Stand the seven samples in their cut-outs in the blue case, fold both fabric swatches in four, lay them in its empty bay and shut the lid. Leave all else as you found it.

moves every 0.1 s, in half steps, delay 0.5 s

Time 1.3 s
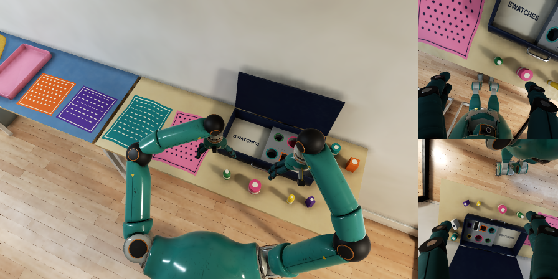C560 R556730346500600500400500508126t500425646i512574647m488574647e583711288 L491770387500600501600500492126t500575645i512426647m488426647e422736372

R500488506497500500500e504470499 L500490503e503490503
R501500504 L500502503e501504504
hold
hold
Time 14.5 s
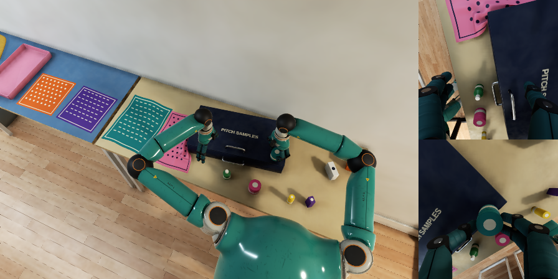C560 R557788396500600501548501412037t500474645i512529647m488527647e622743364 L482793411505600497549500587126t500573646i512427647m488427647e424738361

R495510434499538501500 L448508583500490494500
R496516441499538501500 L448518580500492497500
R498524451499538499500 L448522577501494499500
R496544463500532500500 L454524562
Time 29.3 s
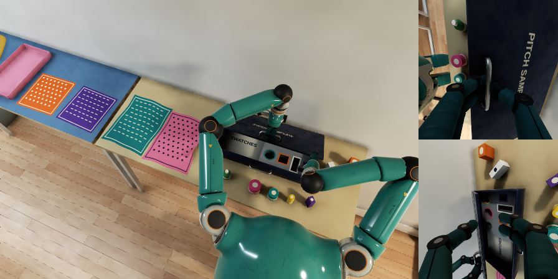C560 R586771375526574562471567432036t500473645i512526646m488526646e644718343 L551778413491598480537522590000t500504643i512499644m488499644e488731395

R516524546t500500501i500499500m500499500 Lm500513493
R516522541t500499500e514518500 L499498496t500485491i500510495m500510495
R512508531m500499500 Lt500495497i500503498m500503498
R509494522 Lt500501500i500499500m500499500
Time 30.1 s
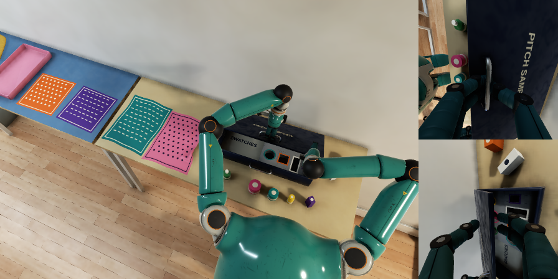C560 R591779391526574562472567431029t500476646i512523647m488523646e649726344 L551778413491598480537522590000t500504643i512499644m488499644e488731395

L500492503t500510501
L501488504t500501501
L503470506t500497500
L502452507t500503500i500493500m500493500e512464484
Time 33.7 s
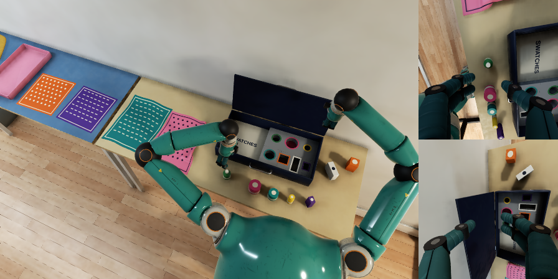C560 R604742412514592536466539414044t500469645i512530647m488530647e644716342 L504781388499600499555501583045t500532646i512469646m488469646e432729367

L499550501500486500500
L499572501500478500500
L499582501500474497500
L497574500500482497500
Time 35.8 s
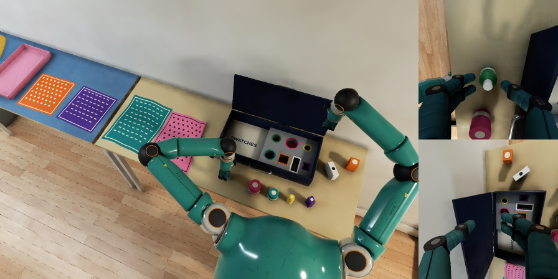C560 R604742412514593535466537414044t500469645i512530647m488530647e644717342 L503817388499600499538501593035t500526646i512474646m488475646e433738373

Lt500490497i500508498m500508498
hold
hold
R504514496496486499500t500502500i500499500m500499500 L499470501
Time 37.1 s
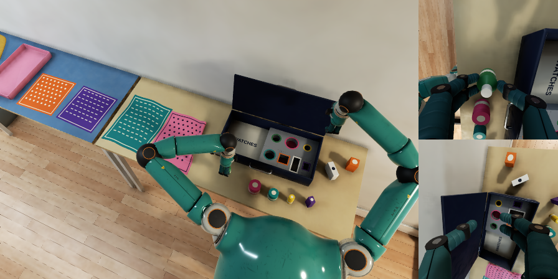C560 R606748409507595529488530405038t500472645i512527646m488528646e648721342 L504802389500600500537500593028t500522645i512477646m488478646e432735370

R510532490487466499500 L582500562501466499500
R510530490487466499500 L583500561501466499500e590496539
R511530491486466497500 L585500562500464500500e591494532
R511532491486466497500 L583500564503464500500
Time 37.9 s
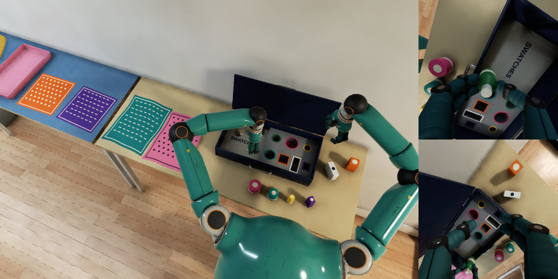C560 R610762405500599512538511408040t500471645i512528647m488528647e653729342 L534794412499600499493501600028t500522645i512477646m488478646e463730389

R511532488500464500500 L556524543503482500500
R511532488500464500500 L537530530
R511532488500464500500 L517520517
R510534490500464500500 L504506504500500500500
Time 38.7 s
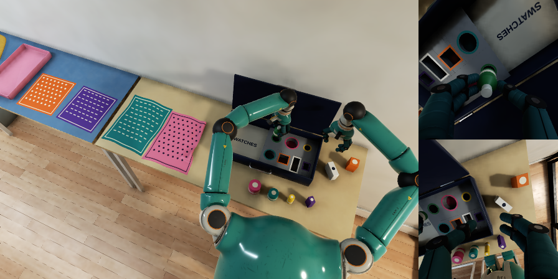C560 R615777400500600500582500443040t500471645i512528647m488528647e658738341 L566799435499600499454500589028t500522645i512477646m488478646e503737396

R511534488500462500500
R511534488500462500500
R511532488500464500500
R511532488500466500500
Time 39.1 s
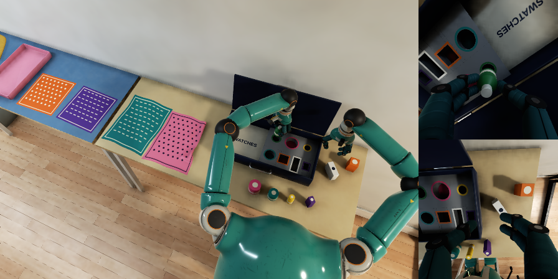C560 R617784398500600500594500465040t500471645i512528647m488528647e661741339 L566800435499600500453500589028t500522645i512477646m488478646e502737396

R512534487500468500500
R514534483500474500500e515506481
R518538481500486500500
R519538480500494500500
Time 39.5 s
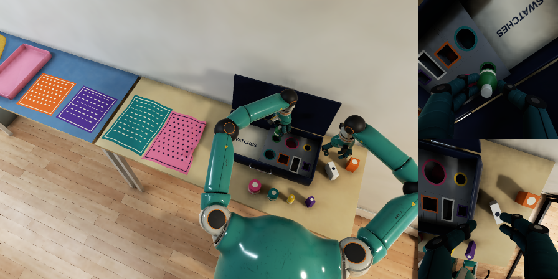C560 R619791395500600500600500493040t500471645i512528647m488528647e664745337 L566800435500600500453500588028t500522645i512477646m488478646e502737396

R514526486
hold
hold
hold
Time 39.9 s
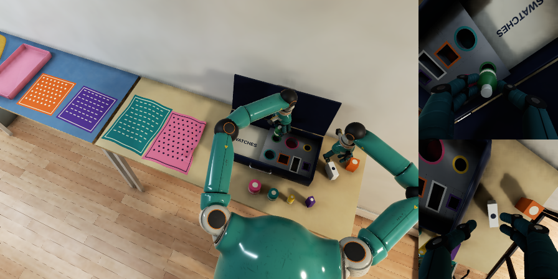C560 R622799392500600500599500516040t500471645i512528647m488528647e667748333 L566800435500600500453500588028t500522645i512477646m488478646e502737396

R500522500 L501522501497500500500
R501544501500498500500 L501544501
R501550501 L500548503497500500500
R500544500500498500500t500504500i500496500m500495500 L499536501497500500500
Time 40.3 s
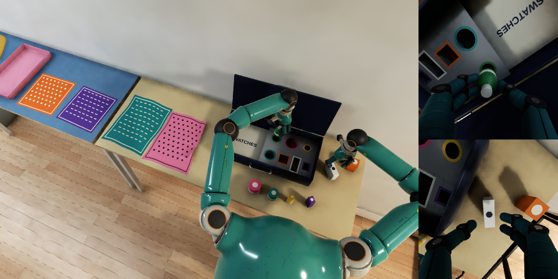C560 R625804390500600500598500519040t500471645i512528647m488528647e670750330 L566800435500600500453500588028t500522645i512477646m488478646e502737396

R500540500t500512500i500488500m500487500 L500530500i500509498m500508498
R500536500t500512500i500488500 L501528499
R500520500t500501500i500499500m500498500 L500526500
R500508500t500504498i500496498m500496498 L500526500
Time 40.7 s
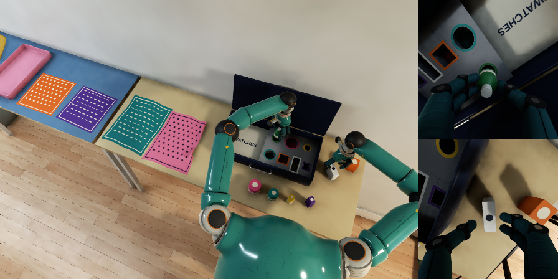C560 R625810390500600500598500520040t500471645i512528647m488528647e670752330 L566806435500600498453501588028t500522645i512477646m488478646e503740396

Rt500508497i500494498m500493497 L500526500
Rt500512496i500491497m500490497 L500524500
Rt500510497 L500514500
Rt500510497
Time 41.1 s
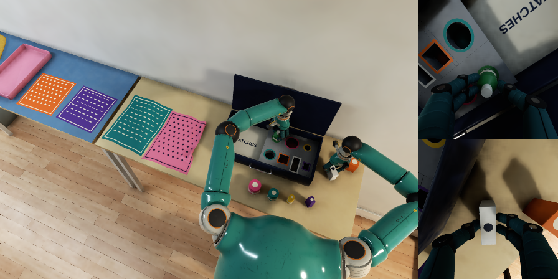C560 R625818390500600500598500520023t500479646i512520647m488519647e670756330 L566812435500600497453502588028t500523645i512477646m488478646e503744397

hold
hold
R500470500 Lt500495499i500504499m500504499
R500438500 Lt500499500i500501500m500501500
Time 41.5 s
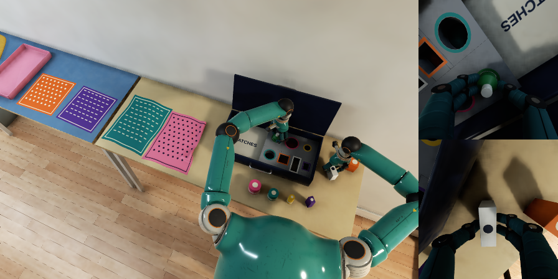C560 R625818390500600500598500520021t500480645i512519646m488518646e670756330 L566818435500600497453502588028t500523645i512477646m488478646e503746397

R500414500 Lt500501500i500498500m500498500
R494406500 L500494500t500503500i500497500m500497500
R482418502500506500500e487460510 L500472500t500504500i500496500m500496500
R466440506500514500500 L499444499t500499500i500501500m500501500
R449464509500524500500 L494424489t500507500i500493500m500493500e486452492
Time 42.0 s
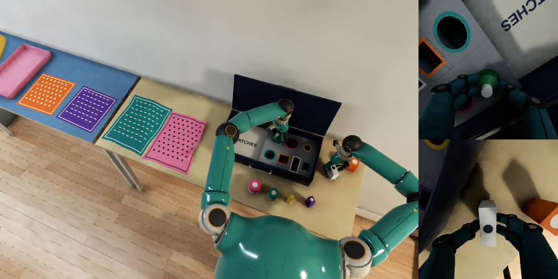C560 R625814390500600500598500520021t500480645i512519646m488518647e670755330 L566818435500600497453502588028t500523645i512477646m488478646e503747398

R435482513500532500500 L487420473t500515500i500485500m500485500
R427496513500534500500 L474446447t500517500i500484500m500483500
R422500514500534500500 L462476422501500501500
R421500516499536501500 L456494410503500500500
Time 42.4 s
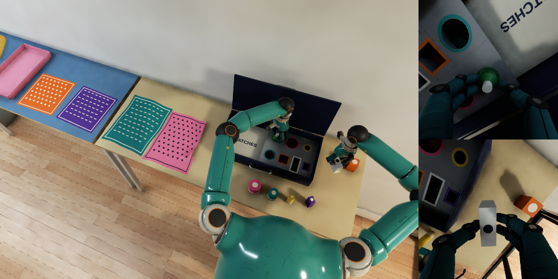C560 R622796390500600501599500517021t500480645i512519646m488518647e669747331 L566814435500600497453502588035t500526646i512474647m488475646e503745397

R424500516500536500500 L456498410
R425506514500534500500 L456502410
R430512513501530501500 L456502410
R442522511501520501500e461502529 L456500410499500501500e449474481
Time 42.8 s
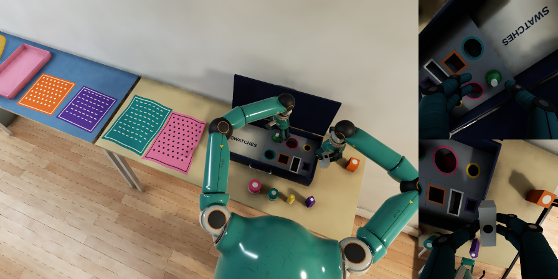C560 R606793393500600500600500491021t500480645i512519646m488518647e659745342 L561800424500600498453501588064t500541646i512460647m488460647e492733395

R458528509e469506520 L457500409e454478481
R477518503 L457500409e456484482
R493508502 L456502410e459488482
L460510417e467490485
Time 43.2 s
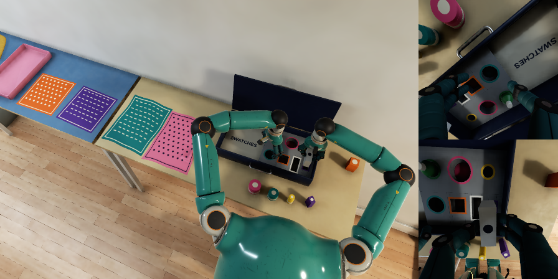C560 R592794396500600500595500468021t500480645i512519646m488518647e651745350 L552800407500600500453500588067t500543646i512458647m488458646e481730394

L465522427
L475528445
L481532462
L491520480
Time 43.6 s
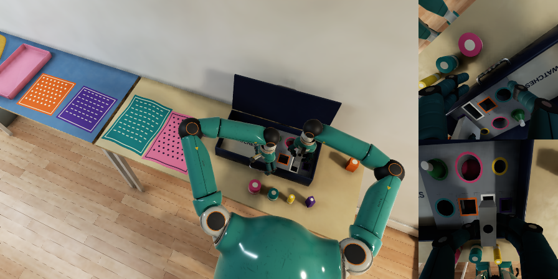C560 R584798398500600500593500463021t500480645i512519646m488518647e644746354 L541799385500600500453500588067t500543646i512458647m488458646e468724389

L497506494
hold
hold
R501524499499498499500 L501522501
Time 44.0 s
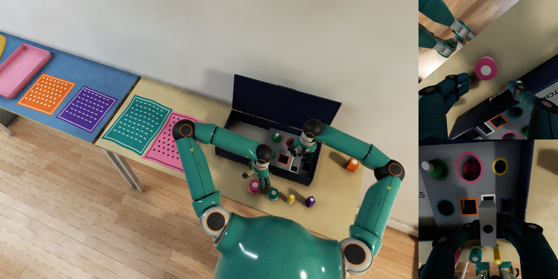C560 R584798398500600500593500463021t500480645i512519646m488518647e645746354 L535804373499600500453500588067t500543646i512458647m488458646e465724388

R501546499499496499500 L501542501
R501548499499496499500 L500546503
R500536500 L500542503t500496500i500504500m500504500
R500532500 L500538500t500488500i500512500m500512500
R500528500 L500534500t500488500m500512500
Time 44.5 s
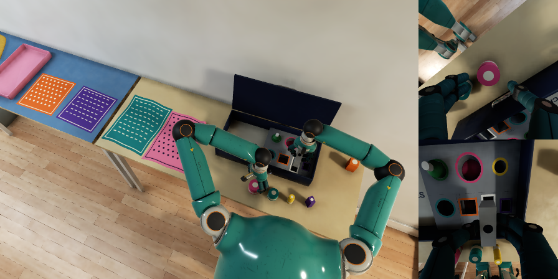C560 R584798398500600501593500463021t500480645i512519646m488518647e645746354 L534806372499600499453500588067t500543646i512458647m488458646e465725388

R500526500 L500520500t500499500i500501500m500501500
R500526500 Lt500496499i500503499m500503499
R500526500 Lt500491498i500506499m500506499
R500524500 Lt500487497i500510498m500509498
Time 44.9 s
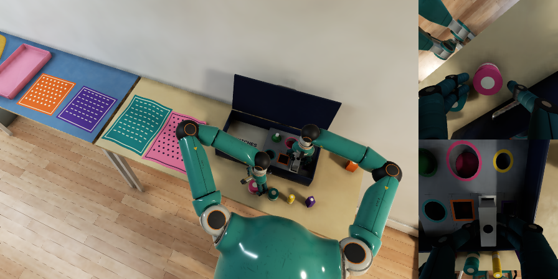C560 R584809398501600499594499465021t500480645i512519646m488518647e645752355 L534817372499600499453500588061t500539646i512462647m488461647e467731391

R500516500 Lt500489498m500508499
Lt500489498i500510499m500509499
hold
hold
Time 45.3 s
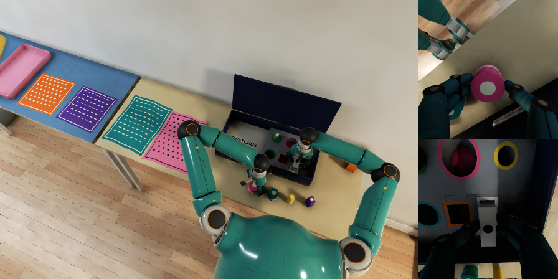C560 R584814398501600500594499465021t500480645i512519646m488518647e645754355 L534820372499600499453500588052t500535645i512466646m488466646e468733392

Rt500505498i500496499m500496498 L500468500e494474489
Rt500499500i500499500m500499500 L500434500
Rt500498500i500502500m500502500 L503408503
R500496500t500497500i500503500m500503500 L509402511
R500470500t500497500i500504500m500504500 L529418533500498500500
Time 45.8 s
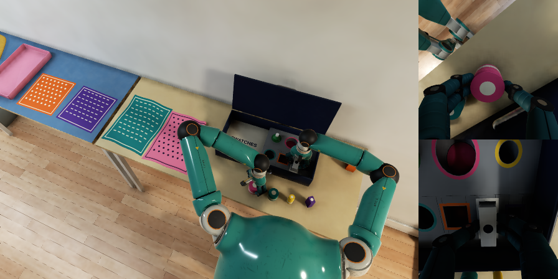C560 R584816398501600500594499465021t500480645i512519646m488518647e645756355 L534820372499600499453500588049t500533645i512467647m488468646e468733392

R503440500t500501500i500501500m500501500 L551442557500494500500
R514420500t500492500i500508500m500509500 L564470572500492500500e554492513
R533418501t500488500i500512500m500513500 L571490579500492500500e565502519
R565446499 L572500581500492500500e570510520
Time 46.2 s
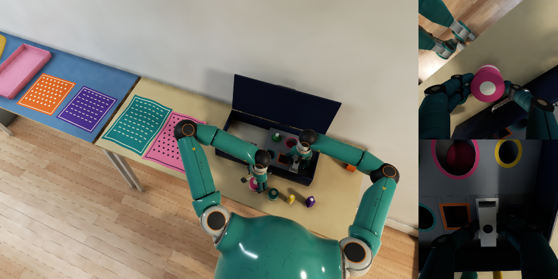C560 R584817398501600500594499465023t500479645i512520646m488519647e645756355 L535807372499600499453500588049t500533645i512468647m488468646e465726389

R590480498t500492500 L572502581501492501500e574514518
R603496499501502501500 L574502582503492500500e575514514
R606498499 L574502582501492499500
R606500499500502500500 L572500584501492499500
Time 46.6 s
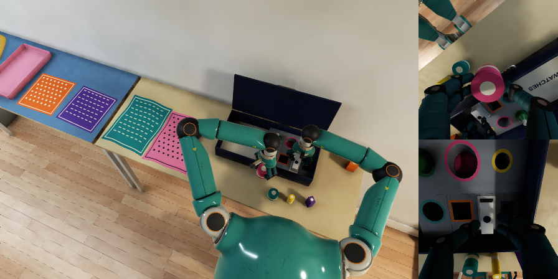C560 R587803398501600500594499465033t500474645i512525646m488525647e647748353 L546794385500600499449501586049t500533645i512468647m488468646e475722389

R606500499 L571500582503492500500
R605500498500502500500 L571506579503492500500
R605500498e534494453 L566512575503494500500
R603502499500502500500 L551524560503496500500
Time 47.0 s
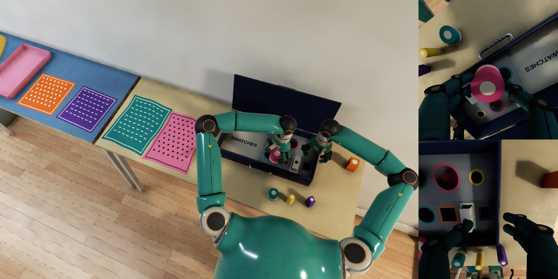C560 R603798397500600500593500464052t500465645i512534646m488534647e656747346 L560794401499600499445501584049t500533645i512468647m488468646e487724392

R598504500 L533530540
R576516499 L516522521
R552524500
R528520499 L499502501501500499500
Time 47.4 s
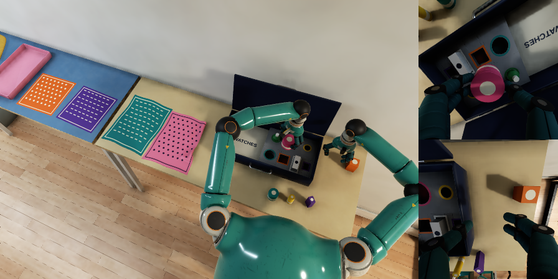C560 R626798397499600500593501463053t500464645i512534646m488535647e667748334 L576794418499600499440501580049t500533645i512468647m488468646e506731393

R508506500
L500500500
hold
hold
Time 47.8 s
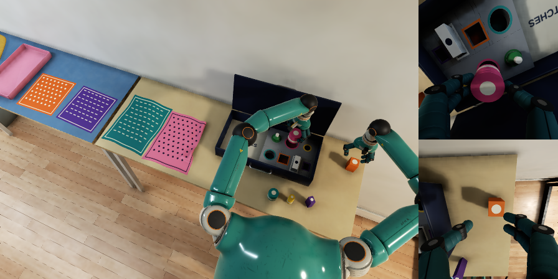C560 R647800397499600501593501462053t500464645i512534646m488535647e672748326 L584799427499600499439500579049t500533645i512468647m488468646e519738391

hold
R499522501500506500500 L500522500
R500542503500512500500 L500544500499500499500
R501550501499510499500 L500548500
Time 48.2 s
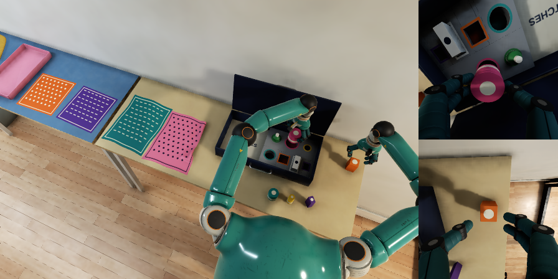C560 R650802397499600501593501462053t500464645i512534646m488535647e673749325 L584800428500600500439500579049t500533645i512468647m488468646e519738391

R501544501500504500500t500504500i500496500m500496500 L500536500
R500540500t500512500i500488500m500488500 L500530500
R500534500m500488500 L500526500
R500520500t500501500i500499500m500499500 L500526500
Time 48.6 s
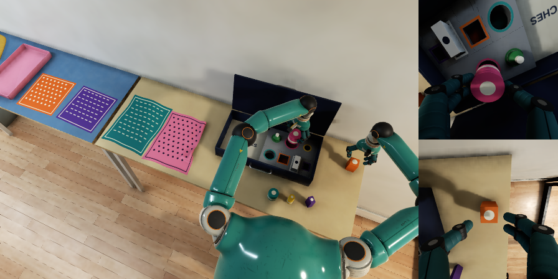C560 R650807397499600500591501458053t500464645i512534646m488535647e673750326 L584804427500600499439501579049t500533645i512468647m488468646e519740392

R500508500t500504499i500498499m500497499 L500526500
R500504500t500508497i500495498m500494498 L500526500
Rt500512497i500491498m500490498 L500524500
L500514500
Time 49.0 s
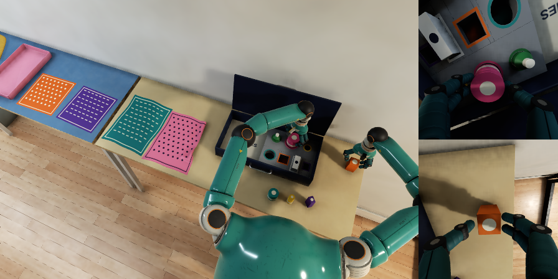C560 R650815397499600500590501457037t500472645i512527646m488527647e673754326 L584812428500600499439501579049t500533645i512468647m488468646e518744393

hold
hold
R500468500 Lt500492499i500507499m500506499
R500434500 Lt500497500i500502500m500502500
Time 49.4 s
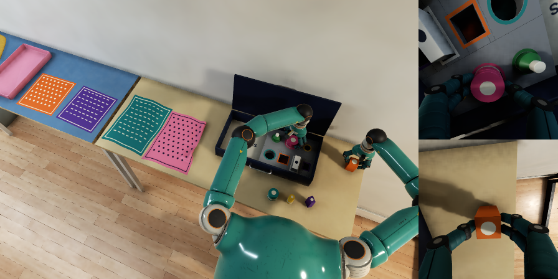C560 R650816397499600500590501457036t500473645i512527646m488527646e673754326 L584817427500600499439501579049t500533645i512468647m488468646e518746393

R497408500e496460499 Lt500501500i500499500m500499500
R492404500500502500500e492454506 L500496500t500502500i500498500m500498500
R479422502500510500500e487468510 L500472500t500503500i500497500m500497500
R466448503500518500500 L500442497t500500499i500499500m500499500
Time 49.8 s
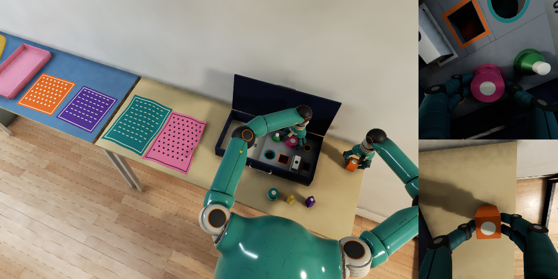C560 R650816397499600500590501457035t500474645i512526646m488526646e673754326 L584818427500600499439501579049t500533645i512468647m488468646e518747393

R455470504500526500500 L496422487500502500500t500502500i500497500m500498500
R448482505500534500500 L487420473500506500500i500498500m500498500
R441494504499536501500 L475446445500514500500
R436498505499538501500 L463478420500520500500
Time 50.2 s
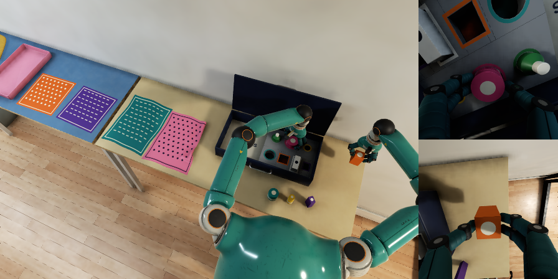C560 R648795397499600501589501454035t500474645i512526646m488526647e671746326 L584815428500600499439501579053t500536646i512466647m488466647e518746393

R434500508500538500500 L457494409499524501500e436462503
R435500507500538500500 L457498406499524501500
R435500507500536500500 L459502405499524501500
R435500507500536500500 L457502406500524500500
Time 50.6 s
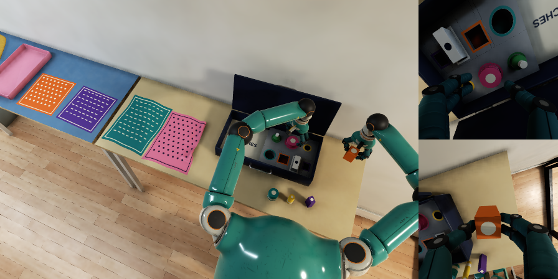C560 R637791398499600500576501434035t500474645i512526646m488526647e668744331 L581800421500600500443501582056t500537645i512464647m488464647e512736393

R434500505499538501500 L457500406499524501500
R434500505500538503500e471490530 L459500407499524501500
R435500507501538501500 L459502407499524501500
R436500505500538500500 L460504409497522500500
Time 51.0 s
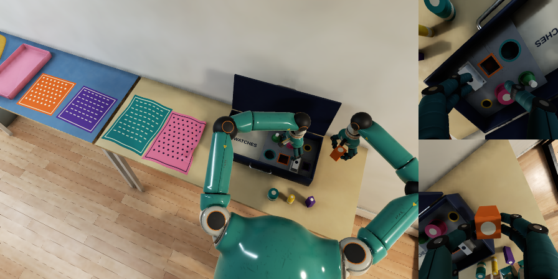C560 R625791400500600500557500418035t500474645i512526646m488526647e664743336 L573799404500600500457500590057t500537646i512463647m488464647e501730393

R435500507500538500500 L463514417497518500500
R435500507500538500500 L469524431499514501500e497494497
R435500507500536500500 L476532447e506500500
R436498505501536501500 L484534462e504504504
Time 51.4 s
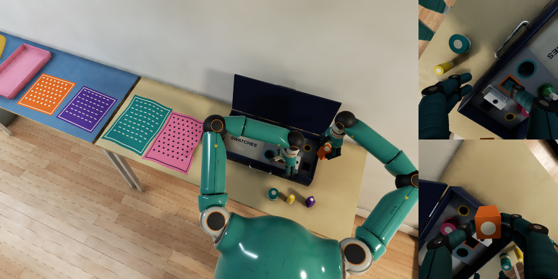C560 R610791401499600500532500405035t500474645i512526646m488526647e658742343 L564799383500600501474499597057t500537646i512463647m488464647e492725392

R435500507501538501500 L490522479
R435500507500538500500
R436504505499538501500 L500502500
R439510505500534503500
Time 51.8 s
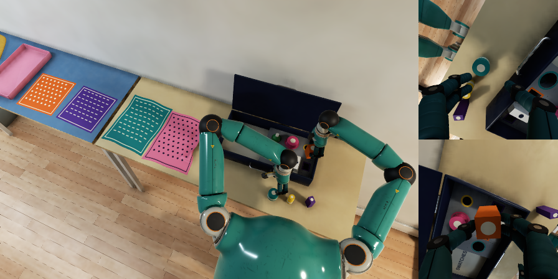C560 R596791403500600500503500400035t500474645i512526646m488526647e650741350 L556803366499600500486500599057t500537646i512463647m488464647e489723392

R448522505501520501500 L500500500
R458530504
R476522502500502500500
hold
